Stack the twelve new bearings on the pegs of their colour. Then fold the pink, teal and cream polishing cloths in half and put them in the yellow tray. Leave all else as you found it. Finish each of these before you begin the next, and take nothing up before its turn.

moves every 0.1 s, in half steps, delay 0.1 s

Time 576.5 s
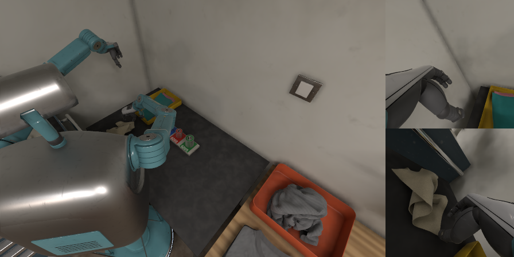C550 R393722456483598510402483503022t515521625i515573626m506543574e466659399 L399628479521596520520516403067t515494624i522412625m504412625e356606386

R502504510
R503504508
hold
R502504504
hold
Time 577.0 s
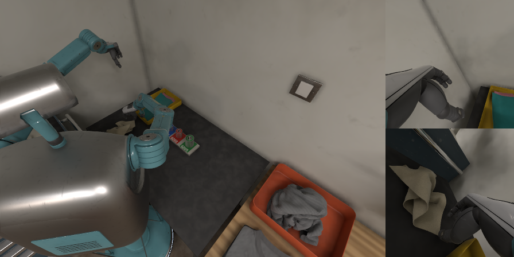C550 R393722458483598510402483503022t515521624i515573626m506543574e464659399 L399628479521596520520515403067t515494624i522412625m504412625e356606386

hold
R502498501t497495500i500502500
R502496501
R498490499t498496500i500501500
R498486496501498498500t502501500
R500488494503494497500
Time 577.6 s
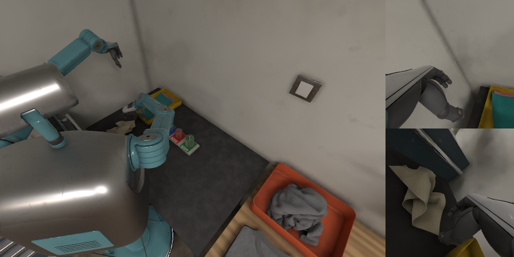C550 R393721458483598511402483503027t512516624i515575626m506543574e465658399 L399629479521596519520515403067t515494624i522412625m504412625e356606386

R498494493502490494500
R498498493502488491500
R498498490503488490500t501501500
R498500490505488491500
R498500490504488493500
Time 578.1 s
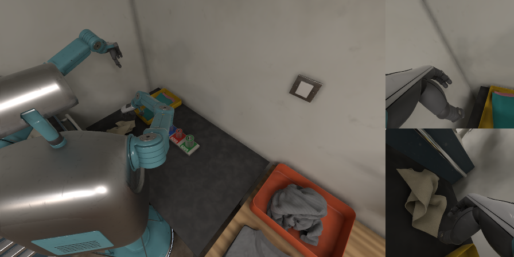C550 R393719456488599512401489495026t515518624i515575626m506543574e464656400 L398629479521596520520515403067t515494624i522412625m504412625e356606386

R498500490502488491500
R498500490503488490500
R499500492505488491500
R498502493504490493500
R500508494502494494500
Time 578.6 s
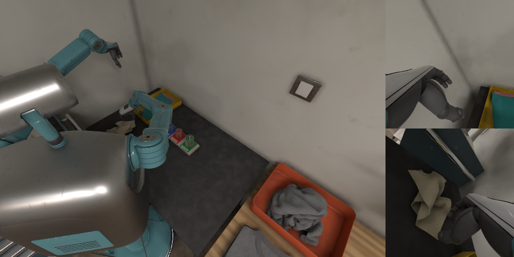C550 R393719454495599515401497483025t515518624i515575626m506543574e463654401 L398628479521596520520515403067t515494624i522412625m504412625e356606386

R500514494
R500514497
R498510499
R500508500
R500508500
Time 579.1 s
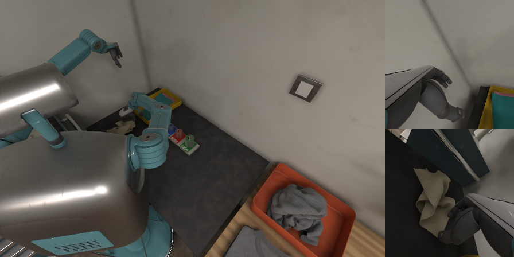C550 R393722453497599516402500481025t515518624i515575626m506543574e461655401 L399629479521596519520515403067t515494624i522412625m504412625e356606386

R500506500
R500504500
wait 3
R500504500
R500506500
Rt500501500
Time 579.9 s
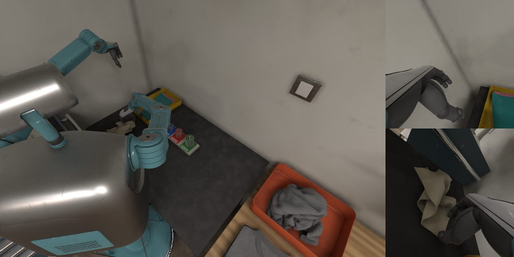C550 R393723453497599516402500481026t515518624i515575626m506543574e460656400 L399628479521596520520515403067t515494624i522412625m504412625e356606386

hold
Ri499500500
R500508500
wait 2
Rt500502500
hold
Rt500503500i500497500
R499506502t501507499i501493499m500500498
R497506500t501511498i501489498m501500497
Rt501512498i501489498m501500497
R496506499t501512498m500500497
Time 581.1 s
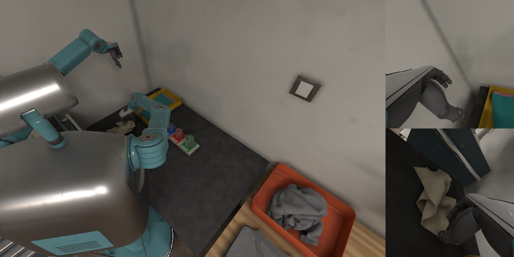C550 R393723453497599516402500481017t515522624i516565624m507543571e460656400 L399629479521596520520515403067t515494624i522412625m504412625e356606386

R494506498t501510498i501496499m500500497
R494506498t501510499i500496500m500500497
R494504498i500497500m500500497
R494506498t501508499i500497500m500500497
Rt501507499i500497500m500500497
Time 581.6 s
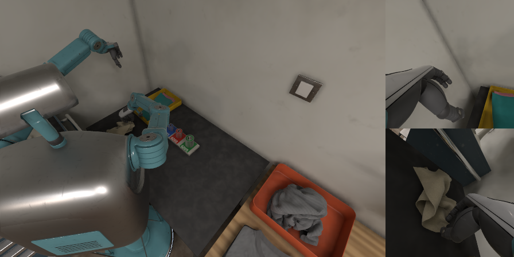C550 R392723453497599516402500481008t515529623i516560624m507543567e459656400 L399628479521596520520515403067t515494624i522412625m504412625e356606386

R496506499t501507499m500500497
R494506498m500501498
Rt501508499i500498500
R493508496499498502500t501507499i500499500m500501499
R491506498t501509498i500497499
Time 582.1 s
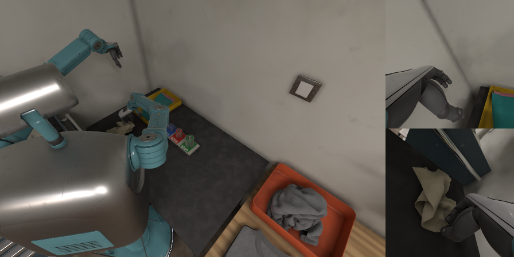C550 R391723453498599516402501481006t515529624i516557624m507544563e459656400 L399628479521596520520515403067t515494624i522412625m504412625e356606386

Rt501509498
R494506498t501507499i500500501
Rt501503500i500502501m500500502
Rt501502500i500503501m500500503
Rm500500504
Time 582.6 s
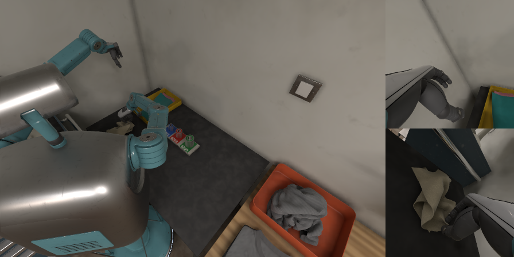C550 R390723453497599516402500480003t514532624i516557624m507544564e458656400 L399628479521596520520515403067t515494624i522412625m504412625e356606386

Rt501501500i499502501m500499504
R498506499m500499504
hold
Rt501505499i500499499m500500502
R498506499t501506499i500497499m500500499
Rt502510498i501494498m500500497
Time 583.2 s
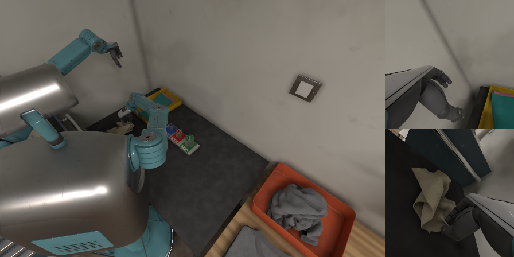C550 R390723453497599516402500480003t514532624i516557624m507543570e458656400 L399628479521596520520515403067t515494624i522412625m504412625e356606386

R496506499i501494498
Rt502510498m500500497
Rm500500497
R497504497i500498500
Rt501507498m500501498
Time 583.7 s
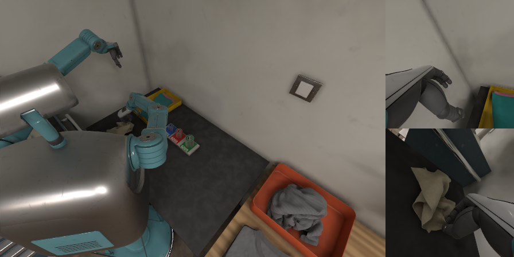C550 R390723453497599516402500480000t514536624i517552622m507544565e457656400 L399628479521596520520515403067t515494624i522412625m504412625e356606386

R496506499t502508498
Ri501497499m500501499
hold
Rt502509497i501496499
R497504497i500496499
hold
R498506499
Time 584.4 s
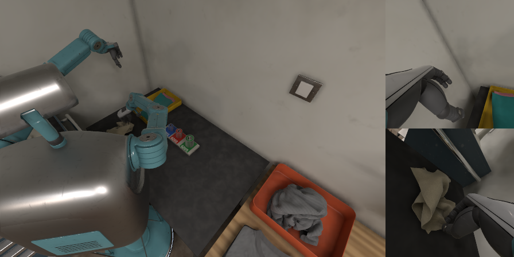C550 R389723452497599516402500480000t515537624i517551623m507545563e457656400 L399628479521596520520515403067t515494624i522412625m504412625e356606386

hold
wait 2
R500500500
R500498500
R500496500
R500490500t501505499i500499500
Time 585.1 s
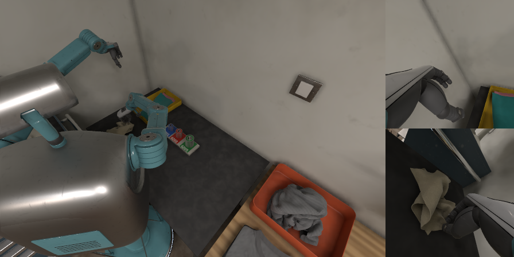C550 R389723452497599515402500480000t514537623i517551624m507545563e457656400 L398629479521596519520515403067t515494624i522412625m504412625e356606386

R500486500t501502500i500501501m500500501
R500486500t501502500m500500502
R500488500t501503500i500499500
R500486500m499499502
R500486500t501503499i500498499
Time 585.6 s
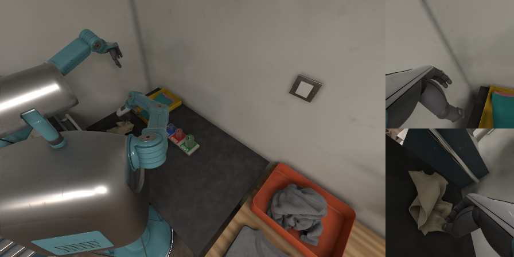C550 R389719452497599516402500480000t515538624i517554625m507545565e459655401 L399628479521596520520515403067t515494624i522412625m504412625e356606386

R500490500t501503499
R500494500i501497499m500500501
hold
hold
Ri500497499
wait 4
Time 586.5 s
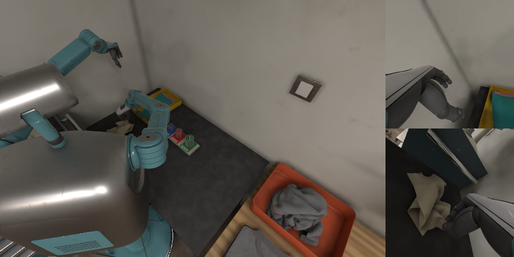C550 R389717452497599515402500480000t515539624i517553625m506544567e460654401 L399629479521596519520515403067t515494624i522412625m504412625e356606386

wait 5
Li499499500m500501500
Lt500504501i498495501m500511498
Lt500511501i496490501m501534480
Lt500515499i495485499m501540462
Lt501510499i496491499m501529458
Lt501507498i498496499m501511474
Li499497499
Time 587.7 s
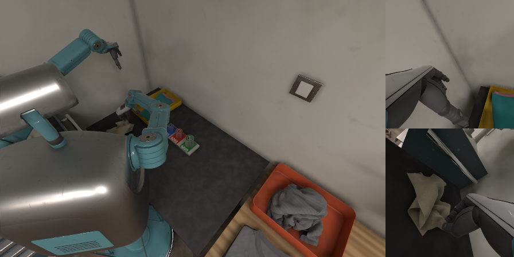C550 R389717452497599515402500480000t515539624i517553625m506544567e460654401 L399629479521596520520515403068t515509624i516397625m505456584e356606386

Lm501501494
Lm500500495
hold
Lt500499501i500502501
L500500497500498500500
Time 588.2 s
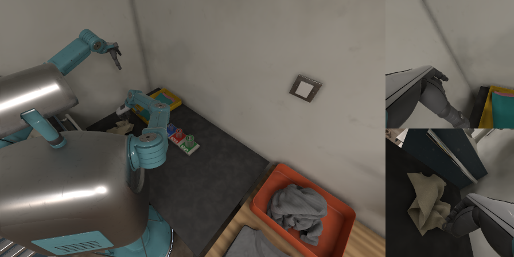C550 R389717452497599515402500480000t515539624i517553625m506544567e460654401 L399629479521596520520515403071t516512623i515394624m506457575e356606386

R503498503498502499500 L501500493499496502500t500497501i500501500
R506496505497504500500 L500500484496492502500t500499500i500501500
R510494506494506500500 L500500476495486503500t500499500i500503501
R513494509492508501500 L497500466493480505500t500498500
R515492510492510501500 L497502461492478506500t500497501i500503501
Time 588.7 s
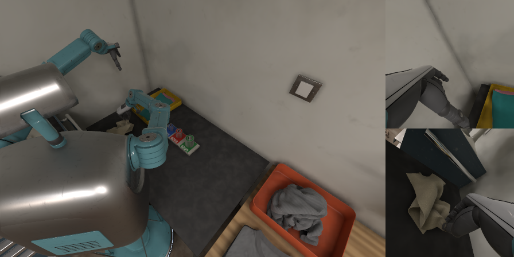C550 R391717453497599513402499483000t515539624i517553625m506544567e460653401 L399629476518597519525514404068t516510624i516397624m506457575e354605386

R515492510493510502500 L500504457492476506500t500495501i500505501
R515492510494510500500 L500506457490476505500t500492502i500508502m500500497
R513492509493508499500 L498506456490476505500t500499500i499500500m500500499
R513492509492508501500 L497508455490476505500t500497500i500503500
R512492508493508502500 L497508455490476505500t500501499i500498499m500500502
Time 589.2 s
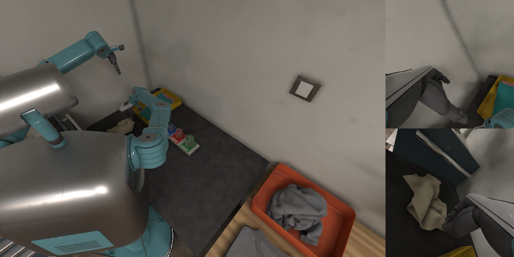C550 R395715455497600507400498491000t515539624i517553625m506544567e461652402 L398630465510598515545509411057t516503625i515404627m506457573e353602385

R510492506494508500500 L499510455492474503500i500499500m500500501
R509492505494506500500 L499512455493474505500t500495501i500503501m500500499e507490495
R509494505496506502500 L497512455493474505500t500499500i500502500m501500500e505488494
R509494505497506500500 L494518452492474503500t499497500i500502500m500500499e503492497
R507494504496506499500 L496528449493472502500t499501499i500496498m500500501e501494498
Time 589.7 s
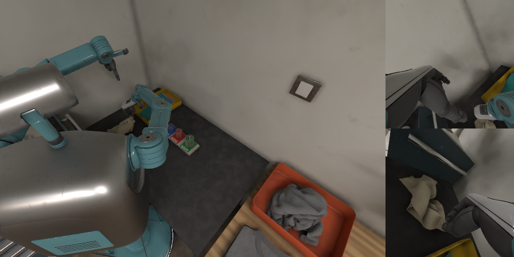C550 R398712457496600501400496499000t515539624i517553625m506544567e462651402 L396633451503599510566505425054t516501625i515406627m506457574e354600384

R507494504494504500500 L495538448495470503500t500498499i500501499e503502503
R507492504496504502500 L493544447495468503500t500497499e502510504
R509494502496504502500 L495552448493468502500t500496500i500505500e500512503
R507494504496504502500 L495558448495470503500i500501500e500510503
R504494501497504500500 L495560448495472503500t500494501i500505501m500500499e500516506
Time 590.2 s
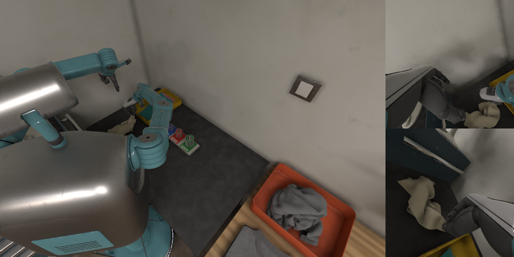C550 R400711457496600498400496503000t515539624i517553625m506544567e463651403 L394643438499600506583504444050t515497624i515407625m506457574e353601385

R503494500497504500500 L492564451495472503500t500497500i500503500m500499500e501528508
R504496501497504500500 L494566455496476502500t500497500i500504500m500499500e498528509
R503496503 L496566459497480503500t500498500m500500501e499526507
R502494501 L494562464499486502500t500498500i500503500e496526507
R500494500 L493562468500490500500i500501500m500501500e491530508
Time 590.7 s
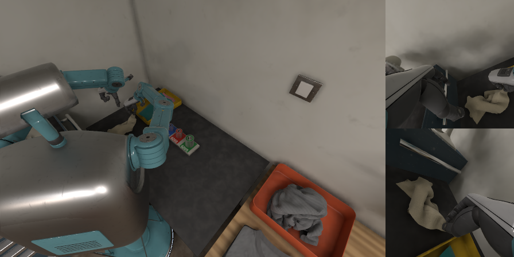C550 R401710458495600495400495506000t515539624i517553625m506544567e464650403 L392660426495600502594505465044t515493624i515412626m506456574e353607386

R502494501 L492562472500492500500t500495500i500505500m500500498
R500496500 L494562474500494500500t500497500i500503500m500500499
R500496500 L494564474500494500500t500497500i500504500
R500496500 L495566475502494501500t500499500i500501500e495552506
R500496500 L497568476502496501500t500495500i500505500m500500499e496558505
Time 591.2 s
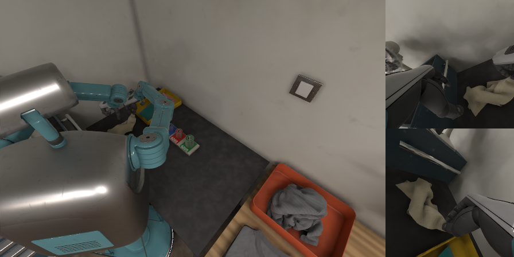C550 R401708458495600495400495506000t515539624i517553625m506544567e464649403 L391677418495600502596506472037t515489625i515417626m506456574e351616388

R500496500 L495570478502496501500t500501500i500500499m500500501e493562502
R500496500 L494572479t500497500i500504500m501500500e494560500
R500496500 L494574482500498500500t500499500m500500501e497564497
L496570486503498500500t500496500i500504500e497562495
R500498500 L496562489503498500500e497558492
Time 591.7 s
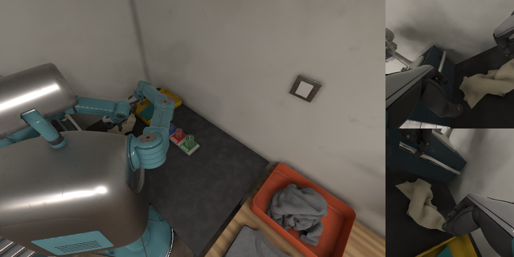C550 R401707458495600495400495506000t515539624i517553625m506544567e465649403 L389696412494600503597507475032t515486625i515421626m507456574e349632389

R500498500 L498548493t500493499i500507499m500500498e497546492
L498532496t500497500i500503500m500500501e500530494
L500518497t500497500i500503500m500501500e500516497
Lt500501500i500499500m500500501
hold
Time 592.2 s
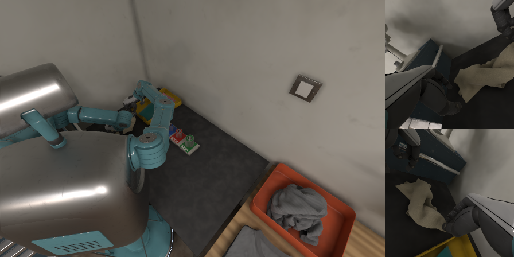C550 R401707458495600495400495506000t515539624i517553625m506544567e465649403 L389707410494600505597507476024t515480624i515427625m506457574e349643387

Lt500501500
hold
L497502503
L493506505502500501500
L486510507500502506500
L481516510499504507500e495512496
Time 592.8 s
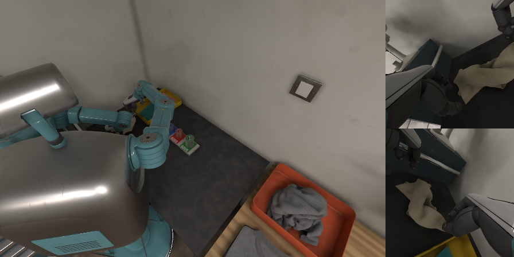C550 R401707458495600495400495506000t515539624i517553625m506544567e465649403 L388708411493600505597508476025t515481624i516426625m506457574e349643387

L480518511499506507500e494516495
L480520511501506508500e493516496
L480520511501506508500e495516496
L480522511499504510500e497518495
L484524510499504507500e498522493
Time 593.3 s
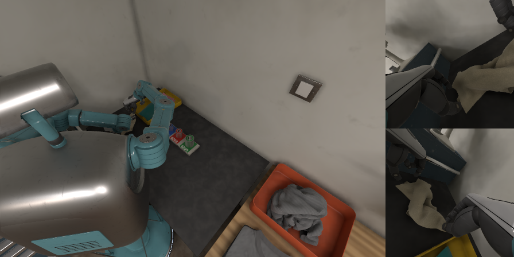C550 R401707458495600495400495506000t515539624i517553625m506544567e465649403 L382713414486599505595515471025t515481624i516426625m506457574e348647386

L490528505500502503500e498528490
L496526502e498528490
L499520502e499522492
L500514500e500516494
L500512500e500512494
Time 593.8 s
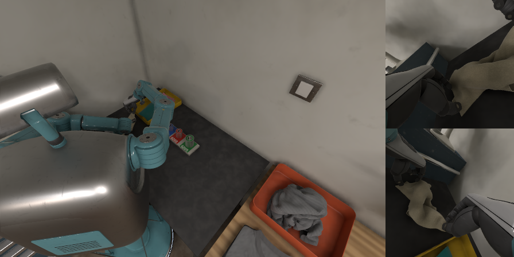C550 R401707458495600495400495506000t515539624i517553625m506544567e465649403 L380719415483598505594517470025t515481624i516426625m506457574e347653384

L500510500
L500506500
L500504500
L500502500
hold
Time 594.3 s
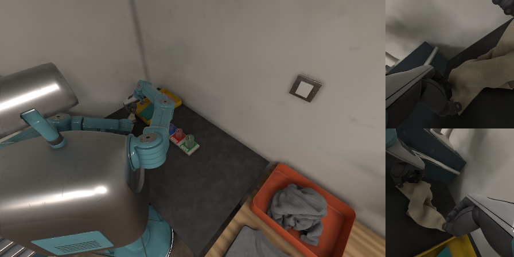C550 R401707458495600495400495506000t515539624i517553625m506544567e465649403 L380721415483598505594517470025t515481624i516426625m506457574e348655383

hold
hold
L500502500
L500504500
hold
hold
L500504500
hold
hold
R500500500 L497504500
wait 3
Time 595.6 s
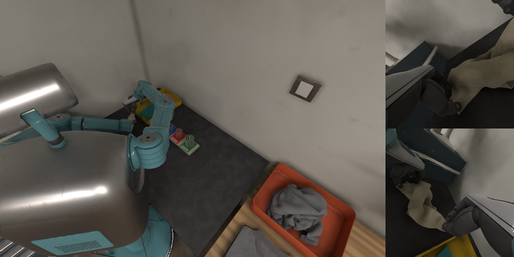C550 R401707458495600495400495506000t515539624i517553625m506544567e465649403 L380722415484599505594517470024t515481624i516426625m506457574e347655383

hold
L498506499
L500506500t500500501
L501506498
L504504498
L505506497t500502500
L508506497
L511504494
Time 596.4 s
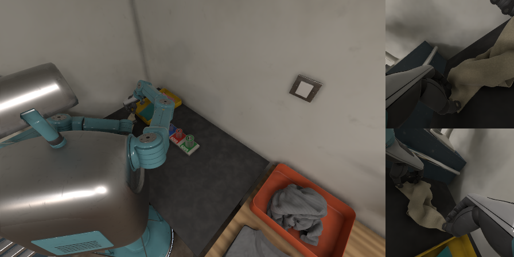C550 R401707458495600495400495506000t515539624i517553625m506544567e465649403 L381722415484599505594517470021t515477624i516426625m506457574e348656383

L512504495t499506501
L512504495t499507501
L514506493t499508501
L514506493t499510501
L514506493t499511501
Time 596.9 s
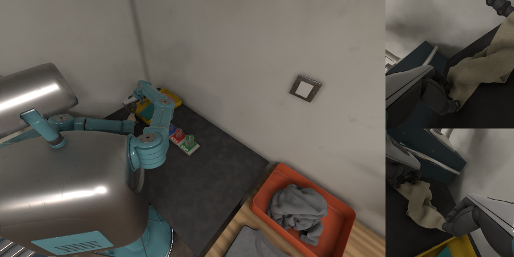C550 R401707458495600495400495506000t515539624i517553625m506544567e465649403 L383722414483598506594518471019t515475624i516426625m506457574e351656383

L516506493t499512501
L516506493t499513501
L515508492t499514501
L514508493t499515501
L514506493t499516501
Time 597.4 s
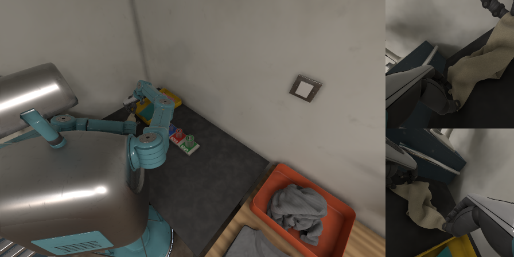C550 R401707458495600495400495506000t515539624i517553625m506544567e465649403 L386722413483598506594518471019t516475624i516426625m506457574e353657382

Lt499517501
L510506495t499517501
Lt499517501
hold
Lt498517501
hold
L500500500500500500500
